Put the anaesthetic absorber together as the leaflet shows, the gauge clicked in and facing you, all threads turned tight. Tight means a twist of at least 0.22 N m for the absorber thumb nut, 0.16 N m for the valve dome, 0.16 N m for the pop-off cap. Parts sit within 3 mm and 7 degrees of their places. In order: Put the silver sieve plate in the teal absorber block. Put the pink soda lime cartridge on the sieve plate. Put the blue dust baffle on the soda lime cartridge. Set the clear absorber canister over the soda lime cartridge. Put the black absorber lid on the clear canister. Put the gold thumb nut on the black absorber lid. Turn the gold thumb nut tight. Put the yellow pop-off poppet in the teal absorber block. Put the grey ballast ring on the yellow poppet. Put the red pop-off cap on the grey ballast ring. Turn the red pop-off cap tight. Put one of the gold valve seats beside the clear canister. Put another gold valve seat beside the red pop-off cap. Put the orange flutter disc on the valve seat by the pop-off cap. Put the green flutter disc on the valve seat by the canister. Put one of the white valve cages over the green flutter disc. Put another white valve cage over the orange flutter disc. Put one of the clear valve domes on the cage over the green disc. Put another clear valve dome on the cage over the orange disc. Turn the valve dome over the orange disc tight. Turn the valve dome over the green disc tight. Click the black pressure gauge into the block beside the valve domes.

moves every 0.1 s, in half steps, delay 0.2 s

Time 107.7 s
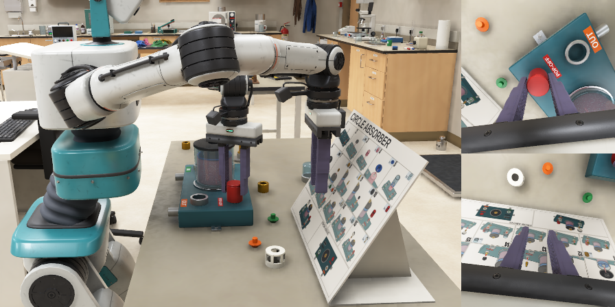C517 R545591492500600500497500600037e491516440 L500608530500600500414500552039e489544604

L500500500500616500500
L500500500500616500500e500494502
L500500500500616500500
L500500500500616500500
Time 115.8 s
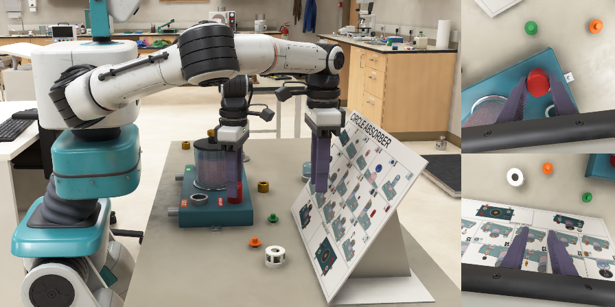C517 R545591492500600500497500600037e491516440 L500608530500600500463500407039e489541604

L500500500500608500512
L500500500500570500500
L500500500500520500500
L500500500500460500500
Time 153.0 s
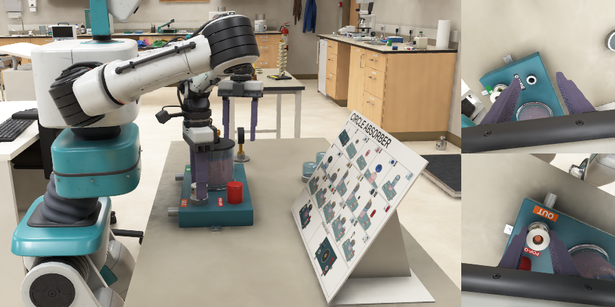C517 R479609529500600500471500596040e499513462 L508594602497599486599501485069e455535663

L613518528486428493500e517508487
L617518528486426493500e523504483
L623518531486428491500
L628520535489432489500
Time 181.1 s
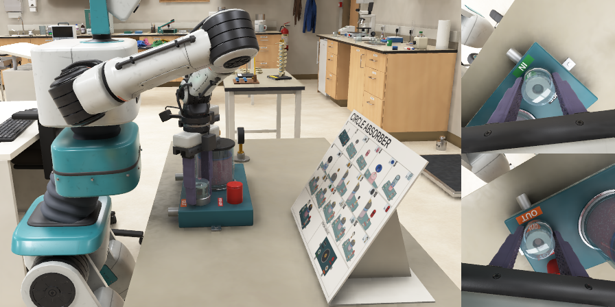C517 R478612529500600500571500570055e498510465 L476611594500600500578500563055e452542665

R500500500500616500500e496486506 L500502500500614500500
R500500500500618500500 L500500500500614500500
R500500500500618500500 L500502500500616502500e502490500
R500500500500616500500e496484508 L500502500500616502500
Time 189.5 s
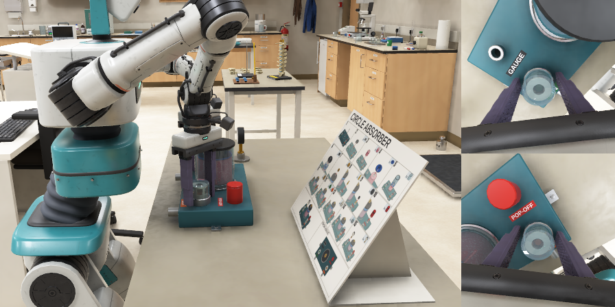C517 R479612529500600500436500423067e494499471 L476612594500600500431500427067e451541665

R500418500 L500432500500496500500
R498404500 L509434517500490500500e483462509
R500406500 L526452545498484498500
R500430502 L542472574496474498505
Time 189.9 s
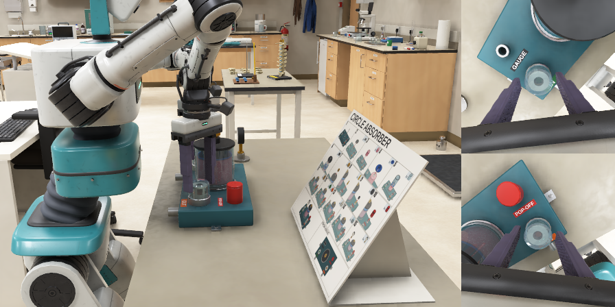C517 R479601529500600500436500423067e490495465 L476602594500600500432500427067e451536665

R500468502 L553482595496464496500
L560486605498456494500
R500500500 L562488608498450492500
L562490610499448490500
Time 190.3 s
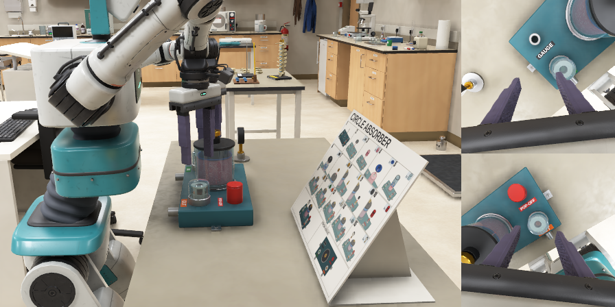C517 R479586529500600500436500423067e485490459 L484594609503600497448499415067e438534671

L562488610499450490500
L558490605500456492500
L553496597502466494500
L542504576502478496500
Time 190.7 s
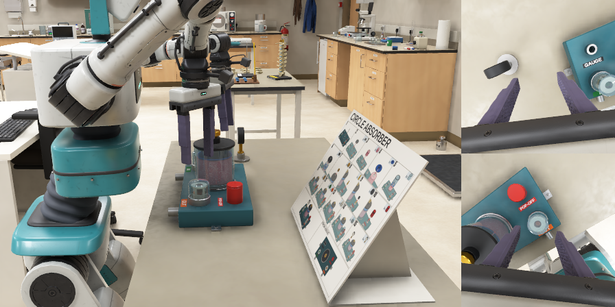C517 R478586529500600500436500423067e485490459 L498591633510599497484499401072e428535674

L528510546502488496500
L515510521502494496500
L506506508
hold
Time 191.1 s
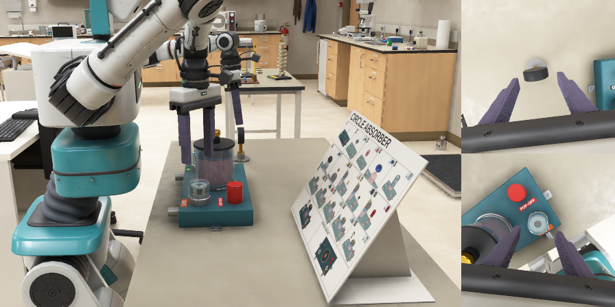C517 R479586529500600500436500423067e485490459 L506591650513599500502499400072e427536674

hold
L500500498
hold
L500502498
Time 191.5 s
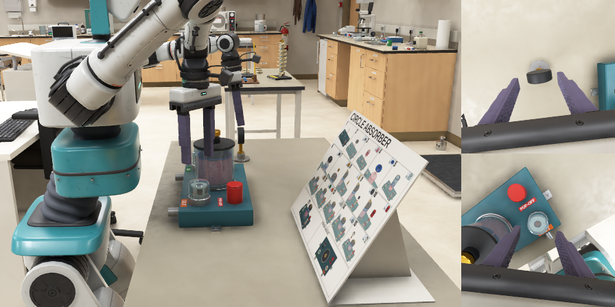C517 R479586529500600500436500423067e485490459 L507592651514599500503500400072e427536674

L500518498500498500500e500494498
L500536498
L500550500500498500500
L500558500
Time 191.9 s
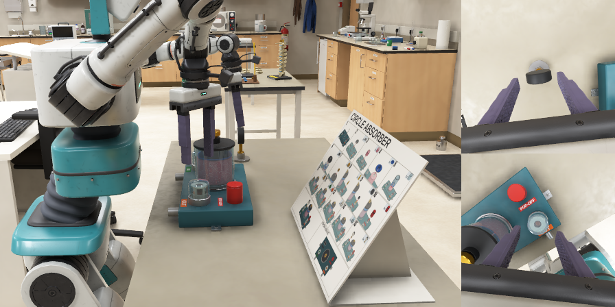C517 R479586529500600500436500423067e485490459 L507594651514599501504500400072e427536674

L500546498
L500528498500500500474
L500512500
hold
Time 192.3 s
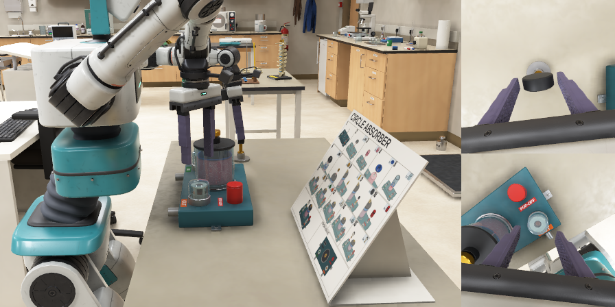C517 R479586529500600500436500423067e485490459 L507605651514599501505500400072e427538674

hold
hold
hold
L500496500
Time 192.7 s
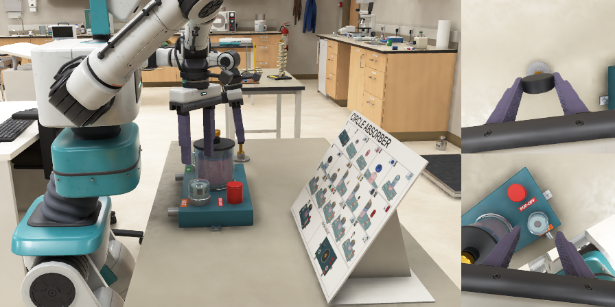C517 R479586529500600500436500423067e485490459 L507606651514599501505500400057e427538674

L500482500
L500466496
L497458482
L492456462
L488464427
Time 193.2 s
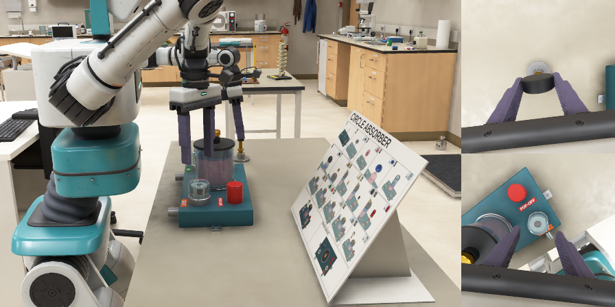C517 R479586529500600500436500423067e485490459 L507603650513599501505500400057e427537674

L483474399
L480480387500502500500
L480482383e555484481
L480484383e563482475
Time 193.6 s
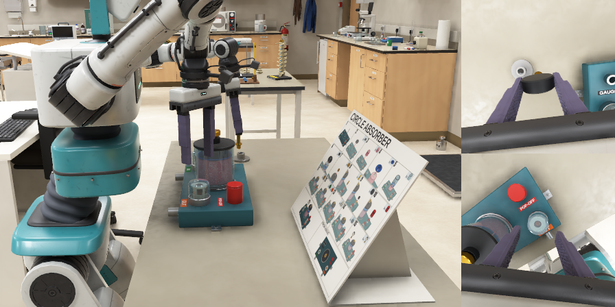C517 R479586529500600500436500423067e485490459 L505595635514599501505501400057e431536673

L480484387e568484470
L482488395e568482464
L485492409
L489502437
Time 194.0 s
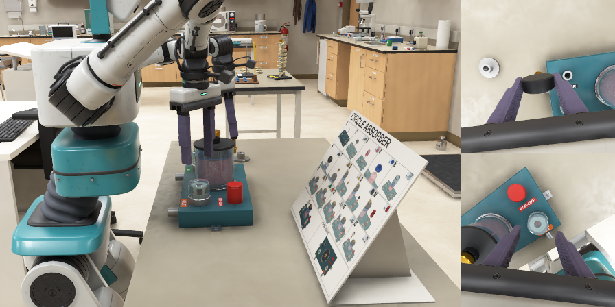C517 R479586529500600500436500423067e485490460 L500591610514599501504501400057e445532668

L494510466498502500500
L497508486
hold
hold
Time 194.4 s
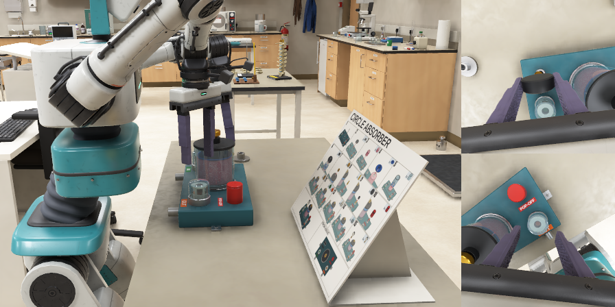C517 R479586529500600500436500423067e485490459 L498591595514599501504500400057e456531662

hold
L502506500
L502512500
L500516500
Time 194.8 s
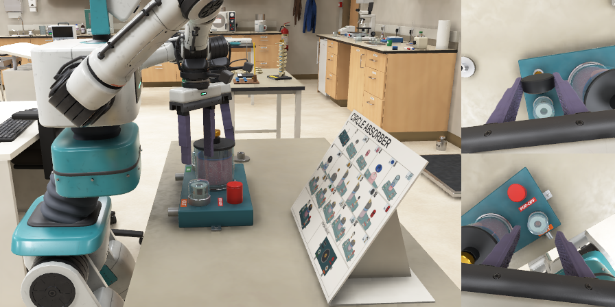C517 R479586529500600500436500423067e485490459 L498592595514599500503500400057e456531662

L500518502
L500522500
L500526500
L498526500
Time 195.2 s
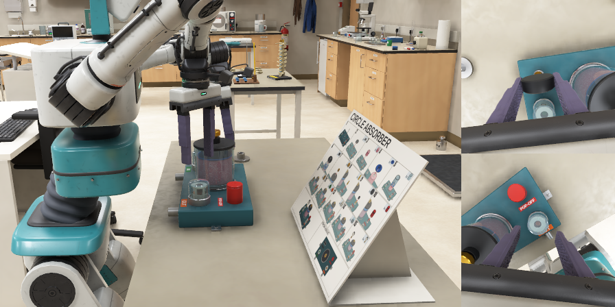C517 R479586529500600500436500423067e485490459 L498596595514599500503500400057e456532662

L496528500
L498528500
hold
hold
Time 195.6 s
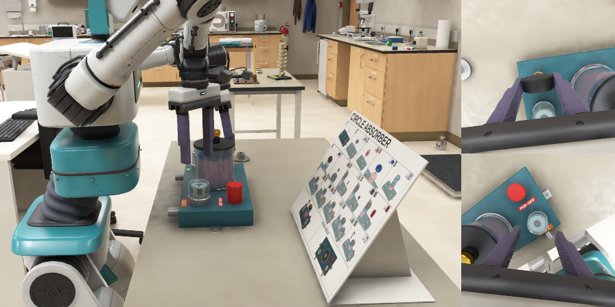C517 R478586529500600500436500423067e485490459 L499598595517599501503500400057e456534662

hold
L498520500
L498512500
L498504500
L498498500
L498496500
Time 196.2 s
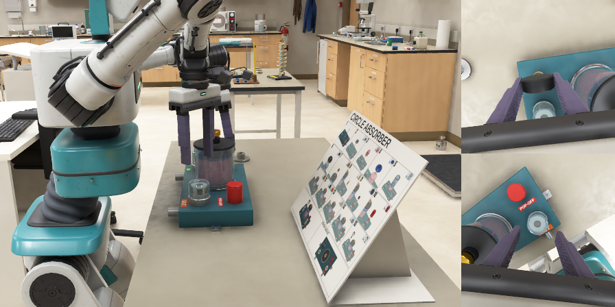C517 R478586529500600500436500423067e485490459 L498598595516599501503500400057e456534662

L500496500
hold
hold
L500496500500500500513
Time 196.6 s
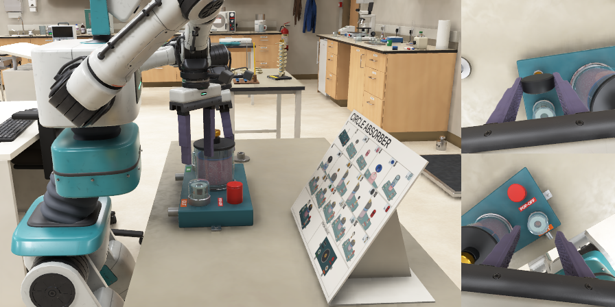C517 R479586529500600500436500423067e485490459 L498597595514599501503500400057e456534662

hold
hold
hold
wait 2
L500492500
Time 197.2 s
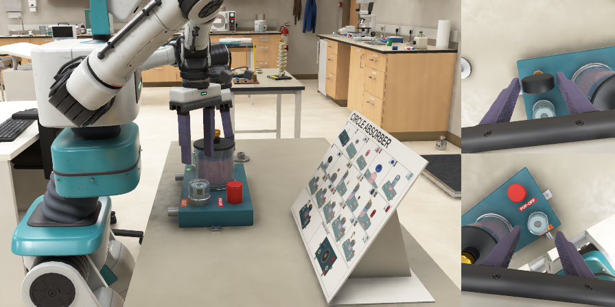C517 R479586529500600500436500423067e485490459 L498597595514599501503500400070e456534662

L500474500
L500454500
L500440500500500502500
L516442497500500504500
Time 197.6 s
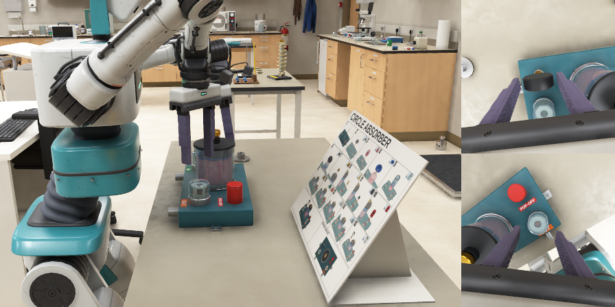C517 R479586529500600500436500423067e485490459 L498593595514599501503500400070e456532662

L543462490500500508500e529476474
L567480488499500510500
L579492484499500512500
L571512486499500512500
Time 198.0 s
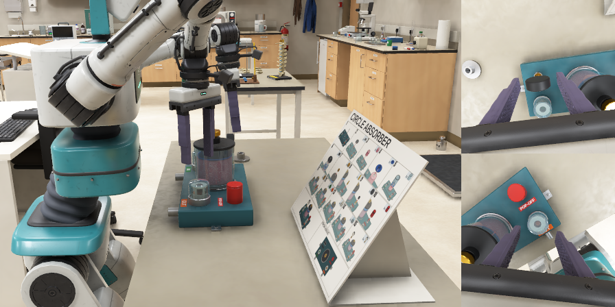C517 R479586529500600500436500423067e485490459 L505582594510600500504500400070e459527659

L551536491502500508500
L528546496502500504500
L512542499500500502500
L504526500
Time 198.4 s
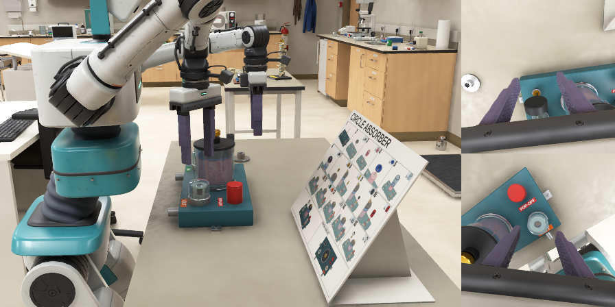C517 R479586529500600500436500423067e485490459 L518586591501600500503500400070e469528649

L500510500500500500500
hold
hold
hold
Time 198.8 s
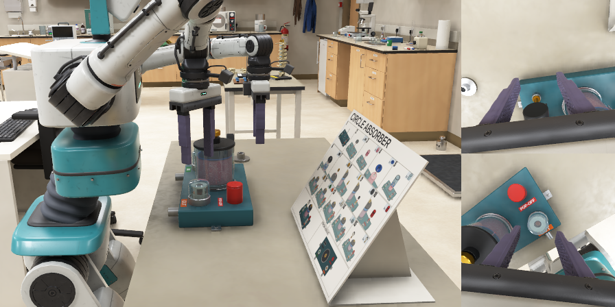C517 R479586529500600500436500423067e485490459 L519591591500600500503500400070e471531648

hold
hold
hold
hold
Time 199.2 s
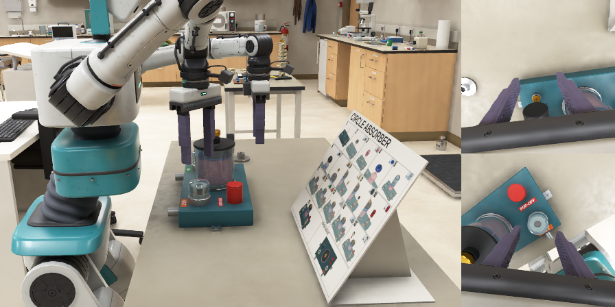C517 R479586529500600500436500423067e485490459 L519591591500600500503500400070e471531648

hold
hold
hold
hold
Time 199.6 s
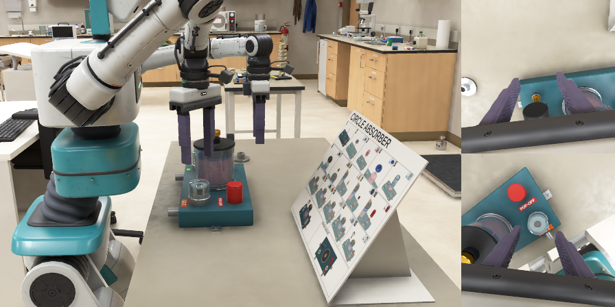C517 R479586529500600500436500423067e485490459 L519591591500600500503500400070e471531648

done
